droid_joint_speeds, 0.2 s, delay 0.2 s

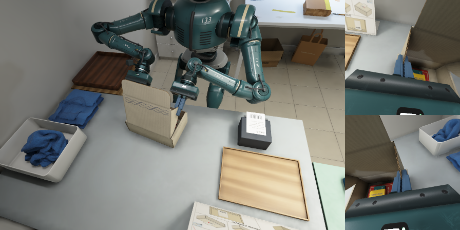R joints 90 47 -101 130 20 -80 94, 514 -149 163, 89 0 -46, 1 -100 1, 2. L joints 55 28 -64 124 6 -94 67, 517 77 164, 88 -2 -47, -2 -100 1, 2. Torso joints 352. Base. Camera 914 294 734, -52 -32 -79, -42 91 -9

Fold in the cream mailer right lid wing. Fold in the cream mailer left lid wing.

[-0.50, -0.17, -0.60, -0.14, -1.73, -0.47, 0.55, 1.00, -0.36, 0.13, -0.64, -0.10, -1.54, 0.30, 0.58, 1.00, -0.004, 0.000, 0.000, 0.00]
